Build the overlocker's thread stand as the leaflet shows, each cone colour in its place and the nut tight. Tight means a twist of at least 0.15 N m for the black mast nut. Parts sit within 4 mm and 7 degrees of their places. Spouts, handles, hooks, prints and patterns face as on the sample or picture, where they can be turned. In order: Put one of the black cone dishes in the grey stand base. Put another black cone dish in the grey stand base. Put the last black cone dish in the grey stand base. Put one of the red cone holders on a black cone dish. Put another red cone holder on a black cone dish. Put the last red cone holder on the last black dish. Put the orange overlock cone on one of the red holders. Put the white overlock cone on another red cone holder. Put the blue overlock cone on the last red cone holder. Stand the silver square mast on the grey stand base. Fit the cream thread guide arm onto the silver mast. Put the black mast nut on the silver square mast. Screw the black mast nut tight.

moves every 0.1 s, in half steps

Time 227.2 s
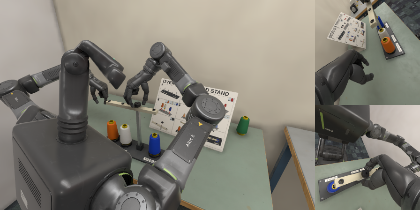C528 R481582408499600499408499461032t515523625i524569626m506571626r490540566l479540559e538567360 L424606458500600500402500518017t515475624i515430626m506457574r491460566l479461559e343578419

Rt500506500i500493500
Rt500506500i500493500m500494500e494488498
Rt500501499i500498499m500494499
Rm500494499
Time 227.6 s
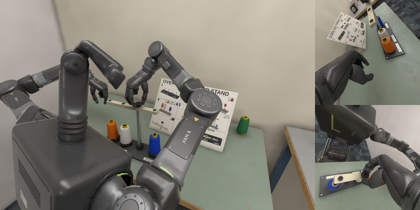C528 R481582408500600500410500456023t515526625i524565626m506564626r490540566l479540559e535563360 L424606457500600500402500518017t515475624i515430626m506457574r491460566l479461559e343578419

Rt500504499i500495499m500499499
Rt501512498i499493499m500498499r500500499l500500499
R501498498500516500500t501516496i499491498m500496498r500500497l500500497
R499498497500554500500m499495498
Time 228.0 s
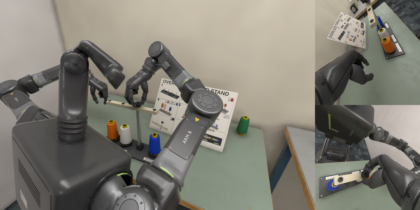C528 R481582408500600499407500463021t514528624i524564626m507563625r490540564l479540557e536563360 L424606458501600500402500518017t515475624i515430626m506457574r491460566l479461559e343578419

R499498496501588498500t502514496m499494498r500500497l501500498e563484443
R501498496503602499500t504514496i498490497r500500497l501501498
R499498496502606501500t505516496i498489497m500494498l500501498e557462424
R499498497502606501500t505518495m500493497r500500497l500500498
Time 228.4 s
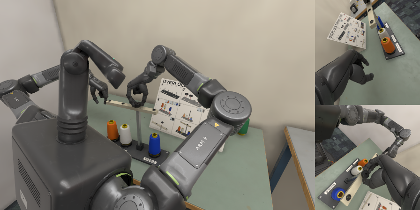C528 R481582408501600500406501533020t514528624i525564626m506562625r490540561l479541554e548558347 L424606457500600500402500518017t515475624i515430626m506457574r491460566l479461559e343577419

R499498497500606500500i497488497r500500497l500500498e518428426
R499498497500604500500l500501498
R499498496500606500500i497488496r500501497l500501498
R499498496502604501500e448396447
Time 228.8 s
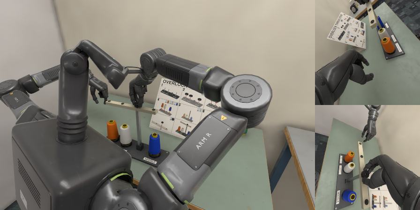C528 R481582408500600499453501588019t514528624i524563626m506562625r491541557l479541552e549542333 L424606457500600500402500518017t515475624i515430626m506457574r491460566l479461559e343578419

R501498496502606501500
R501500496500606500500m500495498r499501499l500501499e430430494
R501500496500606500500e443472532
R501500498500606500500e445492553
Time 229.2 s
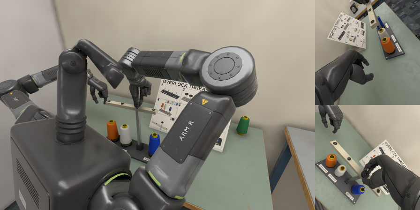C528 R481582408500600499524501597019t514528624i524563626m506562624r490542556l478542551e536528330 L424606457500600500402500518017t515475624i515430626m506457574r491460566l479461559e343577419

R501498498501590498500t503511497i499493498m500497499
R499498497499552497500t500502500i500499500m500499500
R499498496t500499500i500501500m500501500
Rt500499500i500501500m500501500
